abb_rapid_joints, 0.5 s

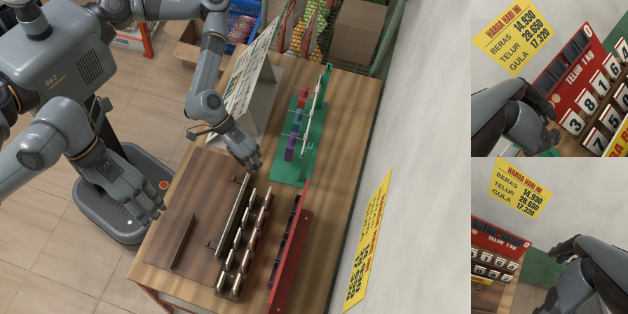R joints 86 65 -35 83 -107 101 -148, 587 -186 524, 0 0 -100, 100 0 0, 96, tips 17 -13 122, 29 106 123, 6 107 125, -18 107 121. L joints 63 64 -73 116 27 -63 78, 637 129 218, 25 5 -97, -97 8 -24, 13, tips 17 -32 122, 25 -62 124, 6 -62 124, -13 -41 65. Torso joints 684. Camera 971 -327 1323, -30 37 -88, 79 61 -2
T_ROB_R: MoveAbsJ [85.6,64.7,-34.9,83.4,-107.4,100.7,-148.4], vmax, fine, tool0;
T_ROB_R: g_MoveTo 96.0;
T_ROB_R: Set_thumb [16.8,-12.7,121.9];
T_ROB_R: Set_index [29.1,106.0,123.5];
T_ROB_R: Set_middle [5.6,107.0,124.6];
T_ROB_R: Set_ring [-18.0,106.8,121.1];
T_ROB_L: MoveAbsJ [62.6,64.0,-73.2,116.3,26.8,-63.4,77.9], vmax, fine, tool0;
T_ROB_L: g_MoveTo 13.3;
T_ROB_L: Set_thumb [17.1,-31.9,122.2];
T_ROB_L: Set_index [24.8,-61.5,123.7];
T_ROB_L: Set_middle [5.6,-61.9,123.5];
T_ROB_L: Set_ring [-13.2,-40.9,65.4];
Set_torso [684.0];

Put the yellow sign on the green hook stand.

T_ROB_R: MoveAbsJ [85.9,64.6,-34.9,83.3,-107.4,100.8,-148.4], vmax, fine, tool0;
T_ROB_L: MoveAbsJ [60.0,38.2,-80.4,98.1,10.8,-79.9,99.1], vmax, fine, tool0;
T_ROB_L: g_MoveTo 17.5;
T_ROB_L: Set_thumb [17.2,-29.8,123.9];
T_ROB_L: Set_index [24.8,-63.6,124.5];
T_ROB_L: Set_middle [5.6,-64.0,124.3];
T_ROB_L: Set_ring [-13.2,-40.5,67.0];
Set_torso [682.3];
